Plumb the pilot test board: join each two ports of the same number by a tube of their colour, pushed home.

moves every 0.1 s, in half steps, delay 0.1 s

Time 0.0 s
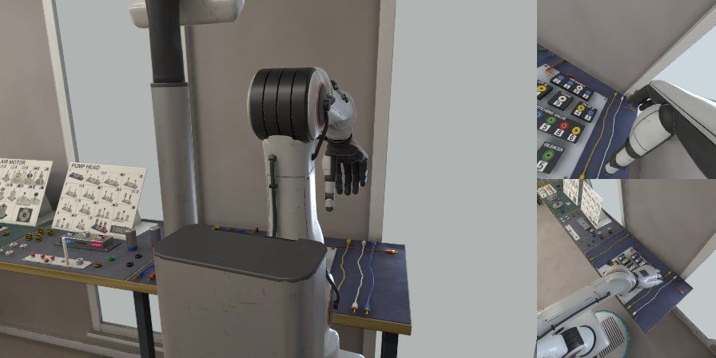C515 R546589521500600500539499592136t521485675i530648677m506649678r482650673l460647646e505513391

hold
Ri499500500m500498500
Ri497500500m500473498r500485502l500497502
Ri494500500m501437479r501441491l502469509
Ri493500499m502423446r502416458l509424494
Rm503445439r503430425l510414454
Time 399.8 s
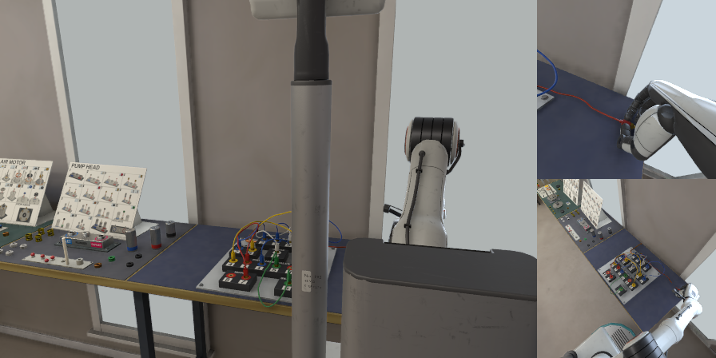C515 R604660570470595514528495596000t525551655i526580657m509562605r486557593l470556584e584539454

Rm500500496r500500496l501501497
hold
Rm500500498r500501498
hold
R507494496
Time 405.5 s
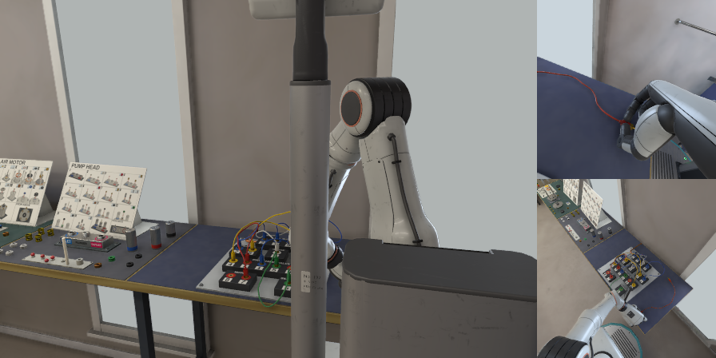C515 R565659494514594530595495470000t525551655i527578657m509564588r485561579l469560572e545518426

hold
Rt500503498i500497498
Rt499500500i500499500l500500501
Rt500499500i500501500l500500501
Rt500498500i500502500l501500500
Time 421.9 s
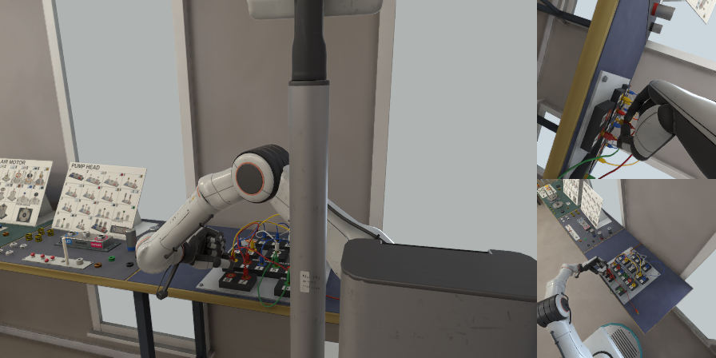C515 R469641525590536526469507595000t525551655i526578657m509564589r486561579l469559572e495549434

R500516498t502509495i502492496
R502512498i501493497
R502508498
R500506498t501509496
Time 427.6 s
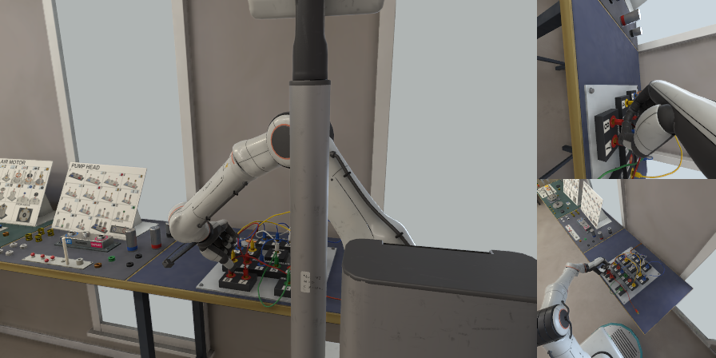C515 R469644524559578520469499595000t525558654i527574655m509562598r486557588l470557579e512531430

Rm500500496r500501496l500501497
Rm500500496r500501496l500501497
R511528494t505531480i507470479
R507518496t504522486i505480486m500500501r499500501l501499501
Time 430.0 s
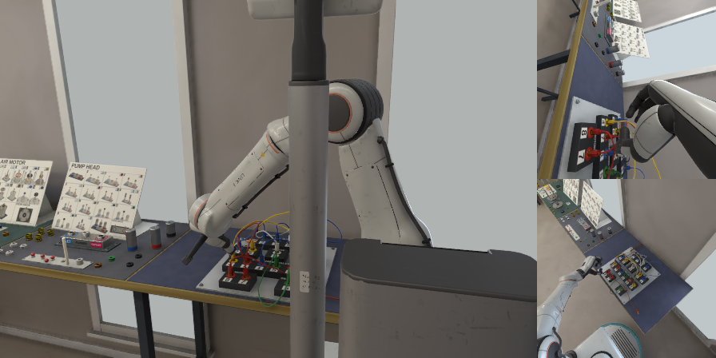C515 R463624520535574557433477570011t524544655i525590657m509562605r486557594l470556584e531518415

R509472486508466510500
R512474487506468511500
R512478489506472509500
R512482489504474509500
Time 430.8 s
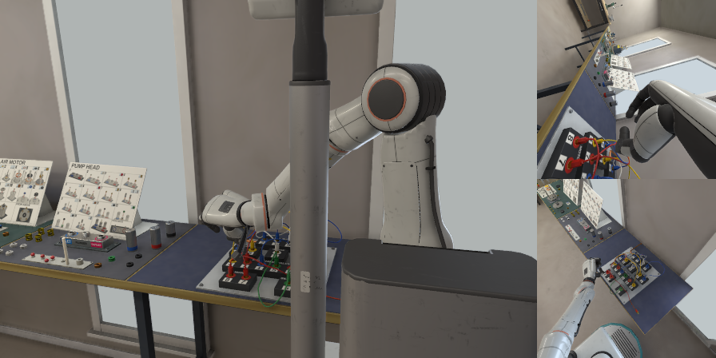C515 R464614516497570571414462534011t524544655i525590657m509562605r486557594l470556584e550512404

R517484492501478504500
R519484492499476504500
R522486489498476502500
R524486489498476500500
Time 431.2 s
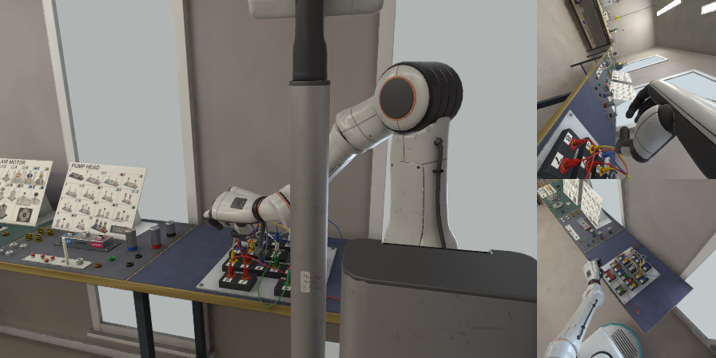C515 R467611514483570570410460518011t524544655i525590657m509562605r486557594l470556584e554512400

R526484488498474500500
R532486487496472499500
R539488483495472495500
R545490482494470491500
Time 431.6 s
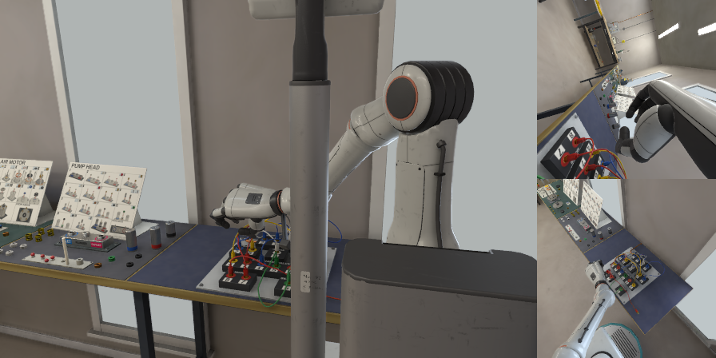C515 R473608511470571564408461501011t524544655i525590657m509562605r486557594l470556584e557512398

R555492480493466487500
R563496480492466483500
R568500482490466480500
R568506482489468478500
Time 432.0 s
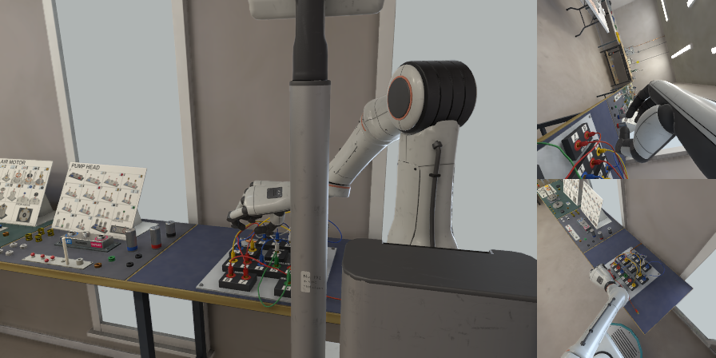C515 R484608505463577553407470480011t524544655i525590657m509562605r486557594l470556584e557512396

R570508483487468476500
R568510485487470476500
R569514487485470477500
R569516487485470477500
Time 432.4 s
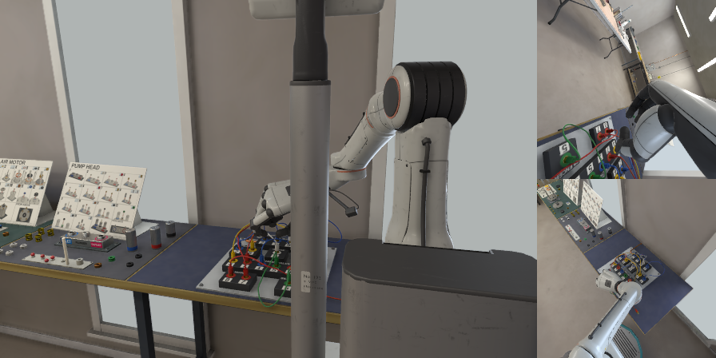C515 R499611501466586538410482461011t524544655i525590657m509562605r486557594l470556584e557512401

R567520490485470477500
R564522493482472475500
R562524493482472475500
R560526493483472477500
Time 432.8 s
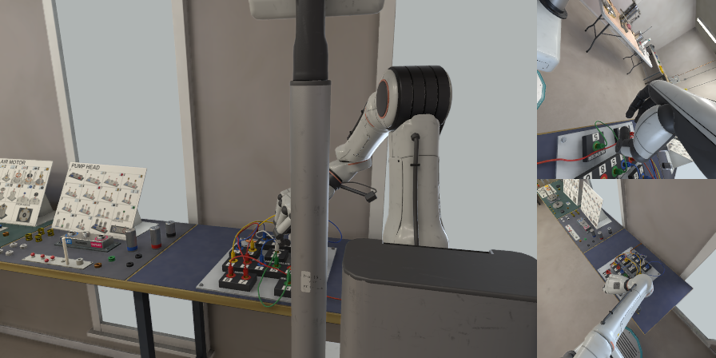C515 R514616497476595521418491444011t524544655i525590657m509562605r486557594l470556584e557513412

R558530494483472477500
R554534497482472475500
R553538497482472475500
R549540498485472477500
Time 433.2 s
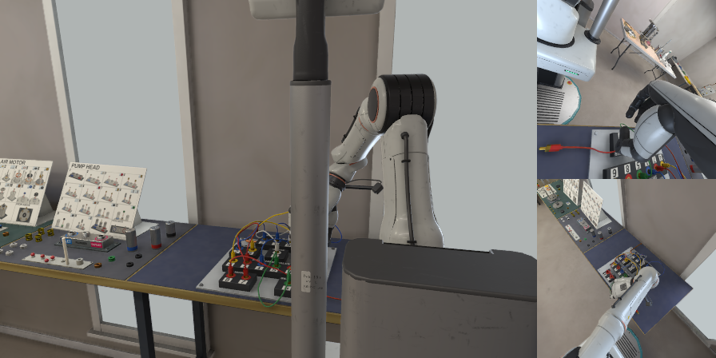C515 R528623495490599504430496429011t524544655i525590657m509562605r486557594l470556584e556516425

R544542497485470477500
R542544497485470477500
R541548499485470477500
R536552498485470479500
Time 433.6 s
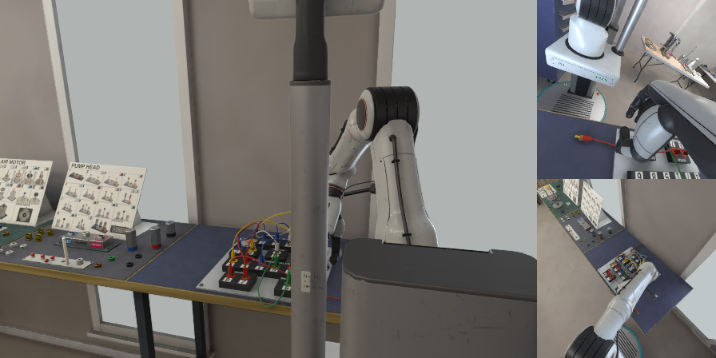C515 R539633494508599492446497416011t524544655i525590657m509562605r486557594l470556584e554522438

R534558497485470477500
R530558498487474478500
R522556499490478484500
R514542499496484491500
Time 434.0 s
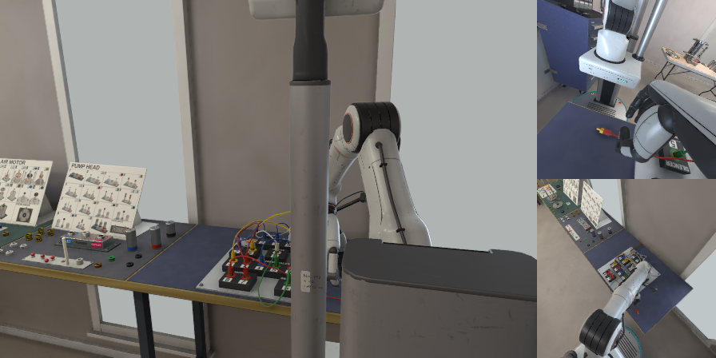C515 R547645494526595484463495407011t524544655i525590657m509562605r486557594l470556584e550530450

R504520499499492496500
hold
hold
hold
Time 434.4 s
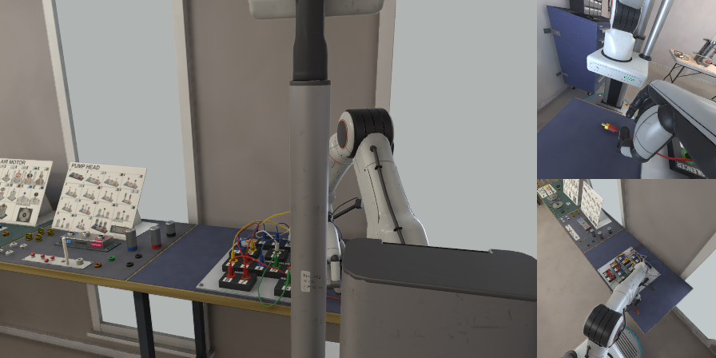C515 R549649494529594484467494406011t524544655i525590657m509562605r486557594l470556584e548533454

hold
hold
hold
R501498496
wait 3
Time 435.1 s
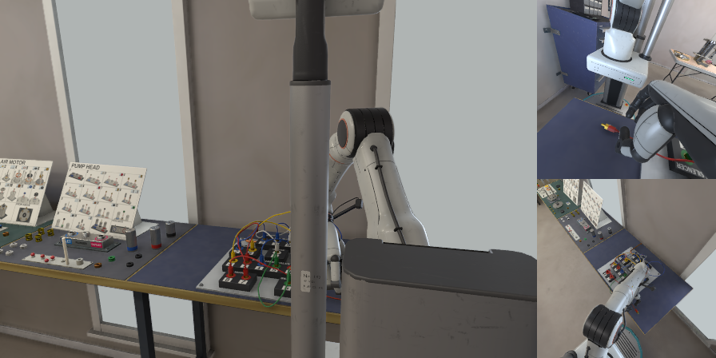C515 R548649494529594484467494406011t524544655i525590657m509562605r486557594l470556584e548533453

R511508496
R523518493500502500500
R529524492500504500500
R531524493502504500500
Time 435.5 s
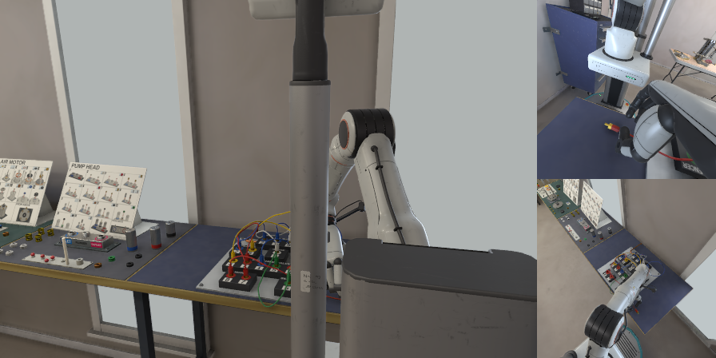C515 R551652493529594484466494406011t524544655i525590657m509562605r486557594l470556584e549533454

R523526493502504500500
R517526494
R511520496
R507514496
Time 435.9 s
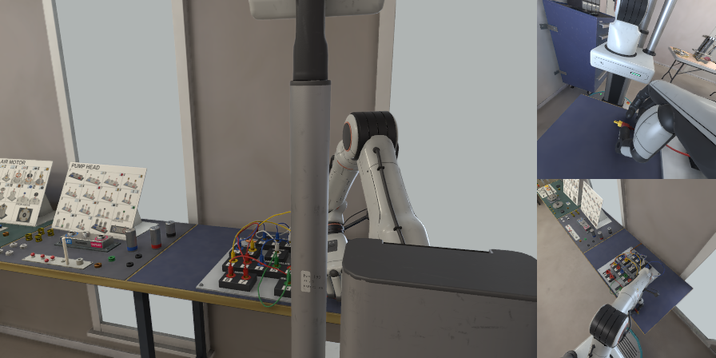C515 R556658492529594483464495407011t524544655i525590657m509562605r486557594l470556584e551535456

hold
hold
hold
R500502498t500504500i501495500
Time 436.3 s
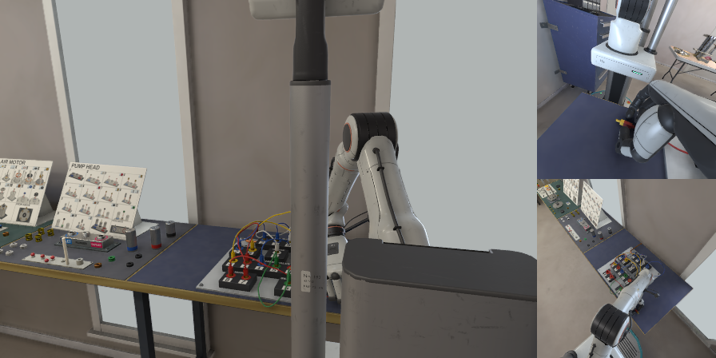C515 R556659492529594484464495407011t524544655i525590657m509562605r486557594l470556584e551536457

hold
R502502498t500504500i500495500
Rt500503500i500495500
R501500496t500503500i500495500
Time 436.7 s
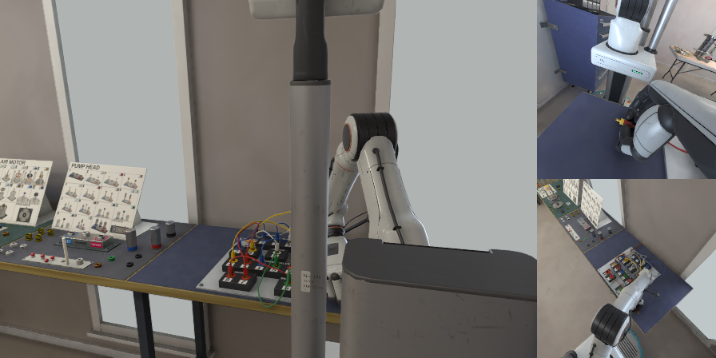C515 R556660493529594484464495407005t525547655i525585657m509562605r486557594l470556584e551536457

Rt500503500i501495500
Rt500504500i501495500
Rt500504500i501495500
Rt500503498i500496498r500500499
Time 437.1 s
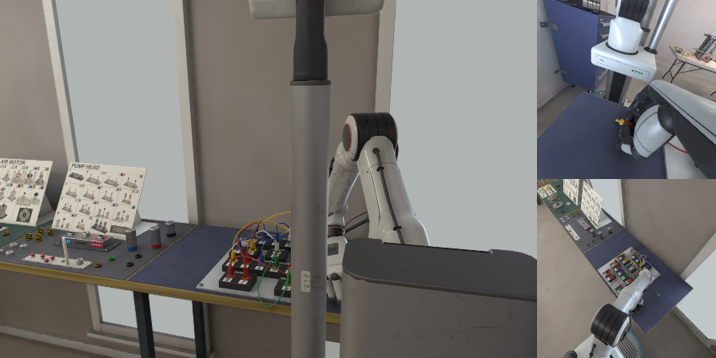C515 R556660492529594484464495407000t525550655i526580658m509562605r486557594l470556584e551536457

Rm500500498r500500498l500500499
Rt500505497i501495497m500500497r500500497l500500498
Rt500505498r500500497
Rt500505499m500500498l501500498
Rr500501498
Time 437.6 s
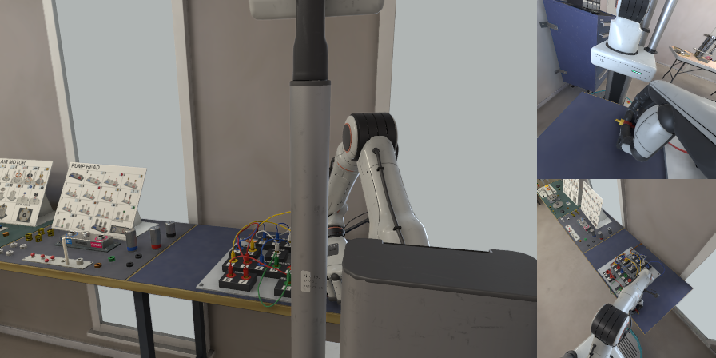C515 R556660492529594484464495407000t525550654i526579657m509562602r486557591l469556582e551536457

Rm500500498
Rl500500499
R500498498r500500499
R498486498500498502500
R492470500501498506500
R482452502505500515500m500500499r500500499
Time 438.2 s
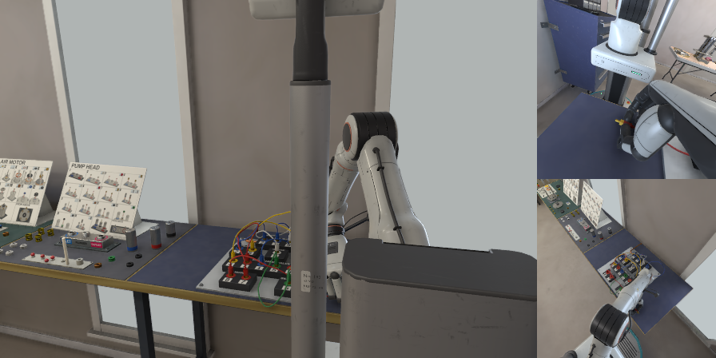C515 R556658492528595484465495406000t525551655i527578657m509562601r486558589l469556581e551535457

R474442503509500523500t500505498i500495498m500500498r500501498l501501498
R470442504513502530500t501506498m500500497r500501497
R469448507513504534500t501507497i501494497m500500497r500501497l501501498
R469452507513506534500i501493497
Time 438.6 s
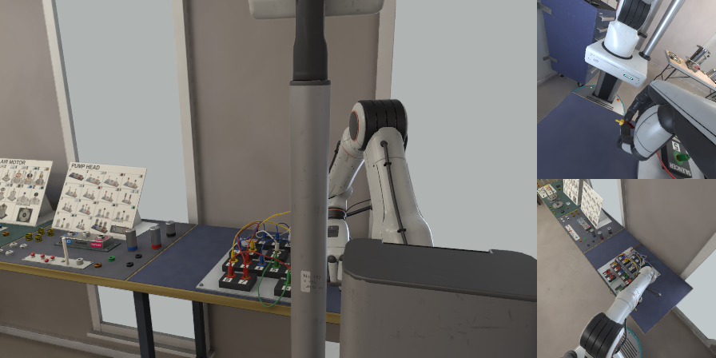C515 R549647494510599492465496406000t525551655i526578657m509562598r486558587l470557579e553529448

R467458507513506534500t501508496i502492496l500500499
R467462507513506534500m500500499
R467464507513506534500t501509496i502491495r500500499
R467466509515504534500t501510496m500500499l501500499
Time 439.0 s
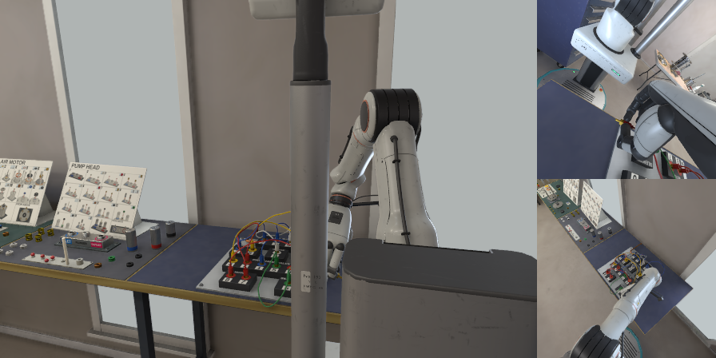C515 R540638497486599502462497407000t525551655i527578657m509562596r486558586l469557578e556523440

R465468509516504536500
R463470508513504534500t501511495i502489494m500500499r499501498
R461470510515504534500
R460474513515502534500t501512494i502488493m500501498r500501498l500501498
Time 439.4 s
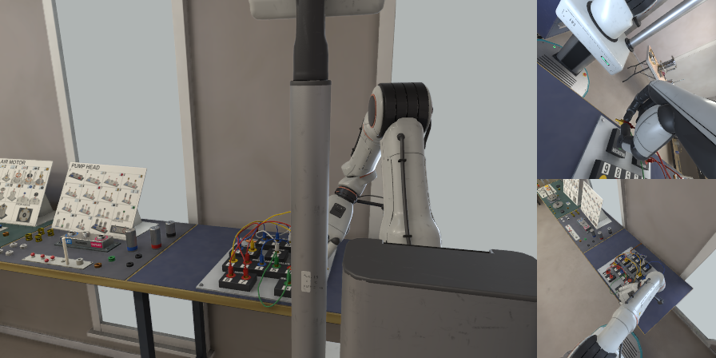C515 R530631500462591514460498408000t525552655i527578657m509562595r486559585l470557577e559520434

R460478515517502533500m500501497r500501498
R459482517518502535500t501513494i501487493
R459484519518502535500i502486492
R460490523517500533500t502514493m500500499r500501499l500500499
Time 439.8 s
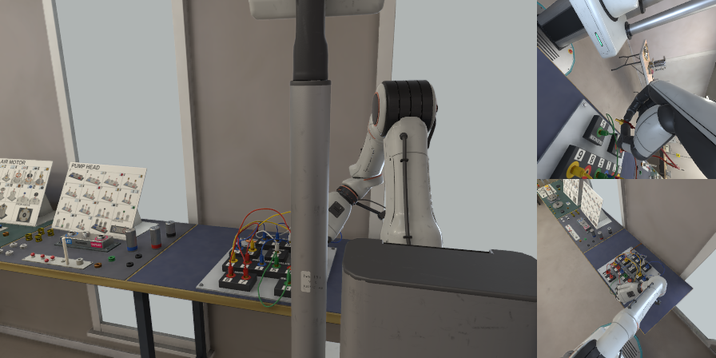C515 R520625504441577526459500409000t525552655i526578657m509563592r486560583l469558575e560519432

R461496527517498533500
R463506537519494533500t502515493i502485491m500500499r500501498l500501499
R469518547519492533500
R480532561516488529500m500501498r499501498l501501499
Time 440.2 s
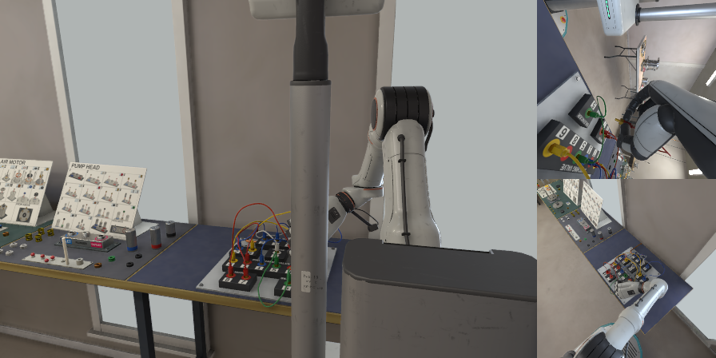C515 R510625512424556533462503408000t526552655i529578657m509563592r486561581l469559574e561522438

R493540573516484527500t501516492i500484490
R505548571512484520500t502515493i500485491m500501498l500500499
R513550563509488512500t502516492i500484490r500500499
R513544542506494507500t501517491i498483490
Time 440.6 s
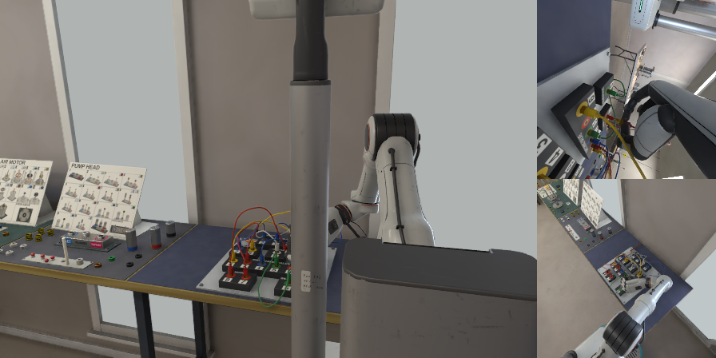C515 R509633527412539528472505404000t526552655i532577657m509564589r485561580l469559573e563536458

R509536523503498503500
R506520507
hold
R502498498t503516492i497485491
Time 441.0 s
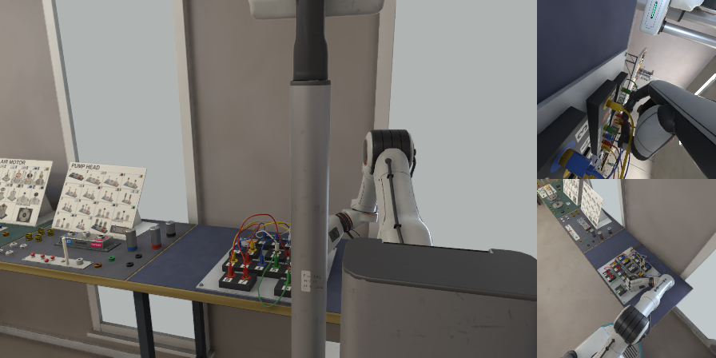C515 R510639532410536526474506404000t524552655i533577657m509564589r486561580l468559573e565546466

Rt502512495i496489494m500500499r500501499l501501499
Rt502509496i495492496
hold
hold
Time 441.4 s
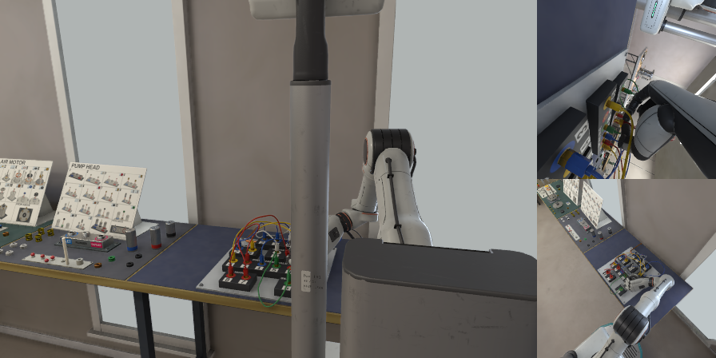C515 R510640532411536527474506404000t523552655i527578658m509564588r486562579l469560572e565546466

Ri501490495m500500501
hold
hold
hold
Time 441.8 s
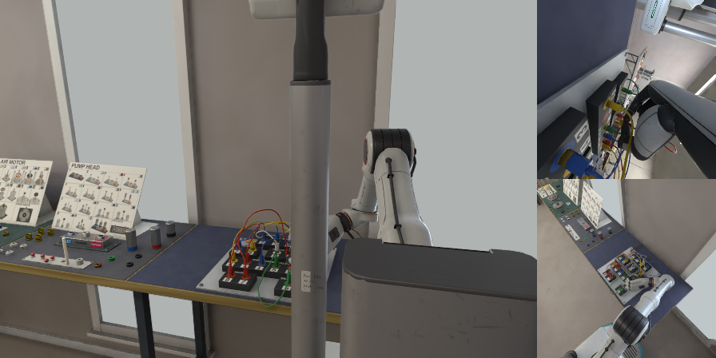C515 R510640532411536527474507404000t524551656i527577658m509564589r486562579l469560572e564546466

hold
hold
hold
hold
R509510502
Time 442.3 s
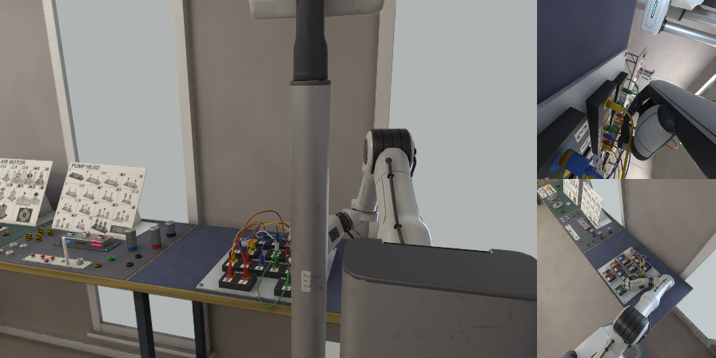C515 R510640532411536527474506404000t524551656i527577658m509564589r486562579l469560572e564546466

R513522505498500498500
R511522506
R504516501500500500500
R502512498
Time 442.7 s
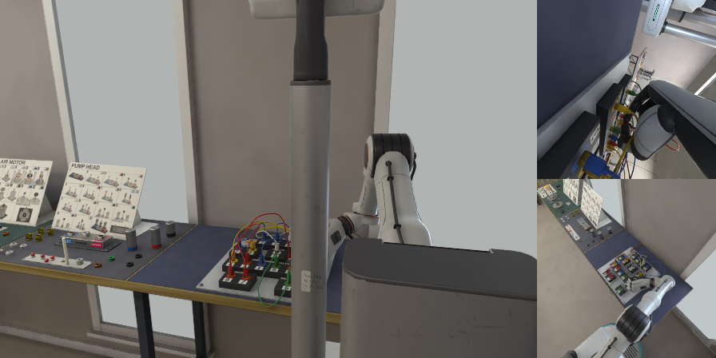C515 R512644533411537526474505404000t524551656i527577658m509564589r486562579l469560572e565549468

R502508498
R502504498
R502504498
hold
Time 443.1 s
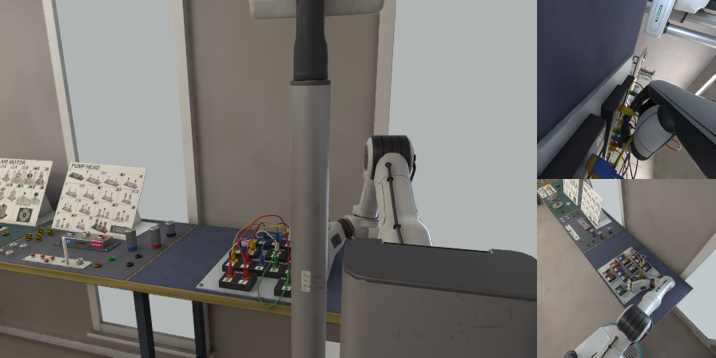C515 R512646533411537526474506404000t524551656i527577658m509564589r486562579l469560572e566550469

R502502498t502512494i502489493
Rt502513494i502487492
Rt503515493i503485491
Rt504519490i504481488r500499501l501499501
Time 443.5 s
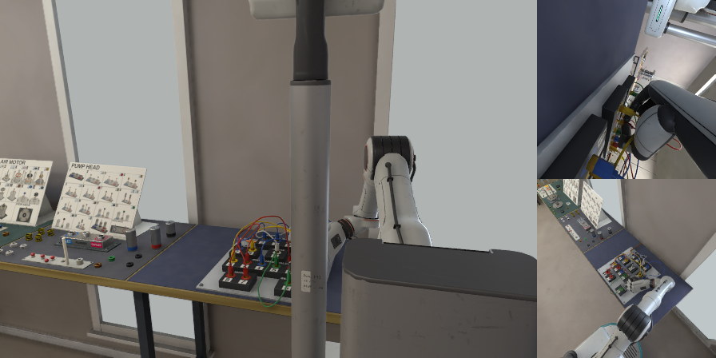C515 R512646533411537526474506404000t523552655i526578658m509564589r486562579l469560572e566550469

R502502498t505529483i505472480m500499501l501499502
R504504499t507535477i505466473l501499501
R502506498
R502512498t508535477
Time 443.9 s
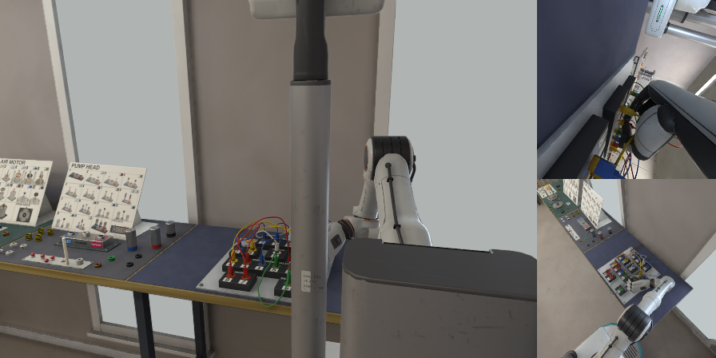C515 R512646533411537526474506404000t522553655i526578659m509564590r486561580l469559573e566550469

R502514498m500500499r499501499
R499514496
R499512496
hold
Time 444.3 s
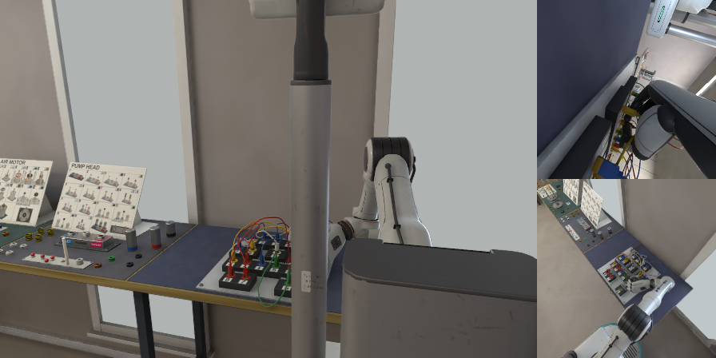C515 R512647533411537526474506404000t521553655i526578659m509563589r485561580l469559573e566551470

hold
hold
hold
hold
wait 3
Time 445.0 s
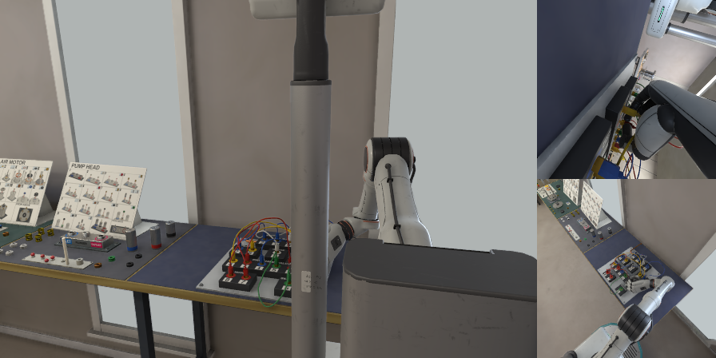C515 R512648533411537526474506404000t521553655i526578659m509563588r485561580l469559573e566551470

hold
R499510496
R499508496t508532480i507468476m500500501
R502502498t506519489i504482486m500499507r500499502l501498503
R502498498t504501497i501501495m500499508r501497509l501497508
R502498498t503493500i499509498m500499515r501496512l501497510
R502494498499500494500t502492500i498510499m500499513
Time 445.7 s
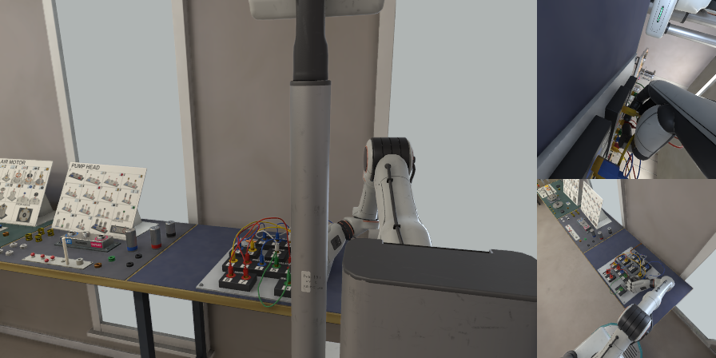C515 R512647533411537526474506404000t522553655i527579658m509562594r486559583l469557576e566551470

R500488498494500481500t501492501i498509501m499501512r500498504l501500505
R494484499489502470500t500497500i499502500m499501507r500500502
R492480500487502466500m500501502l500500501
R494478499486500464500t500501500i500498500m500500498
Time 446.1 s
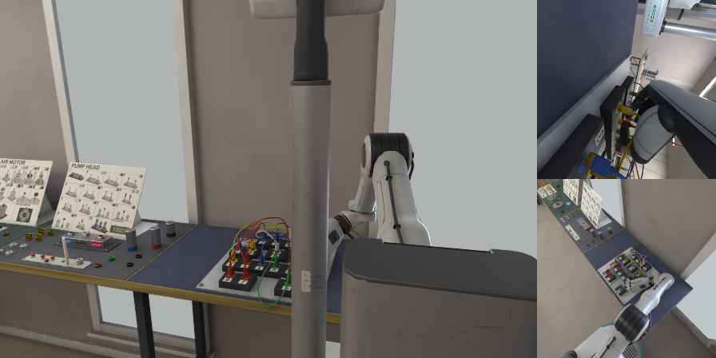C515 R512646533417549525474505404010t525545655i525590657m509562608r486556593l470555585e563547467

R496480499486500464500
R494478499487502468500m500500498
R496482499490502473500
R496484499494500481500
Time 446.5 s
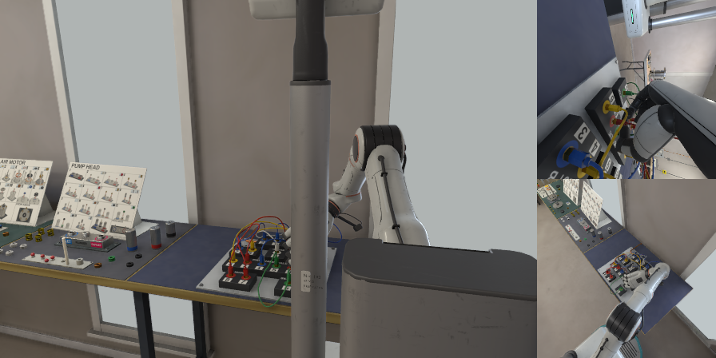C515 R512644533433572519474501403008t525545655i525588657m509562606r486557593l470555585e558543464

R498490498496500489500
R500494498
hold
hold
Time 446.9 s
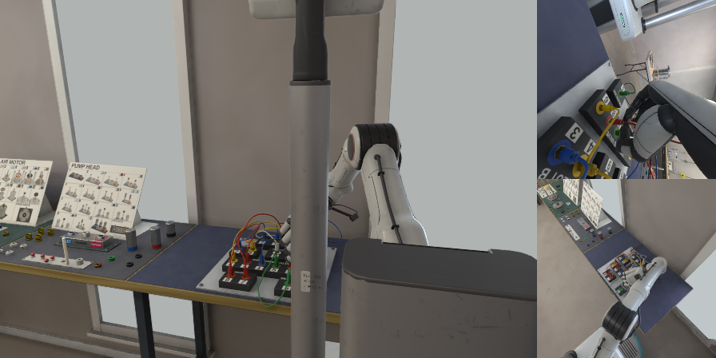C515 R511642533440579516474500404008t525545655i525588657m509562606r486557593l470555585e555542464

R501496496500500500500t500504500i501495500
R501494496
Rt500504500i501495500
Rt500503500i500495500
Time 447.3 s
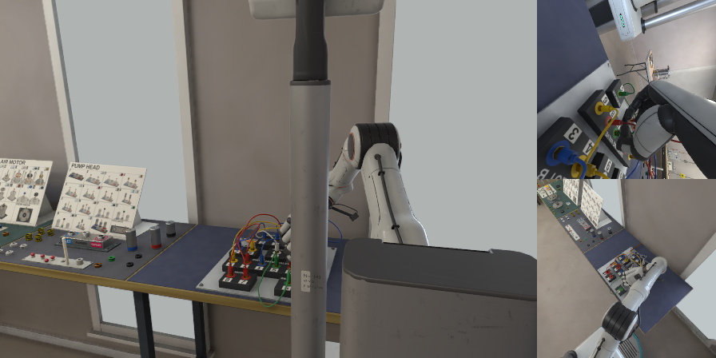C515 R511641533440579516474500404003t525549655i526584657m509562606r486557593l470555585e555542463

R502502498t500503500i500495500
R502506498t500503500i500495500
R503508497t500504500i501495500
R503506497t500504500i501495500
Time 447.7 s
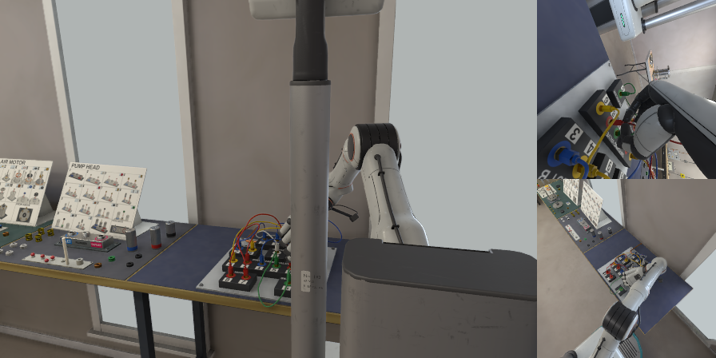C515 R511642533440579516474500404000t525552655i526578657m509562606r486557593l470555585e555542464

R505504497t500504500i501495499
R505508497t500504500i500495499
R503512495t500505500i500495499
R501516496t500500499i500499500
